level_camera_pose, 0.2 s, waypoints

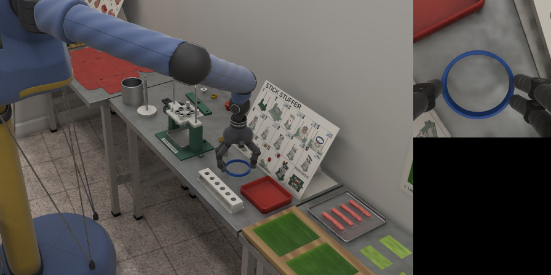R 126 1283 1737, 0 100 0, -100 0 -7, 90, tips 0 -63 176, 15 50 178, -15 49 178. Base. Camera 1330, 1 56 83, 100 -1 0
R531821684500600500400500493090t500500500i500500500m500500500 B500500500

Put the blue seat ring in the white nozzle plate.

R530814691500600500400500493075t500510501i500490499m500493500
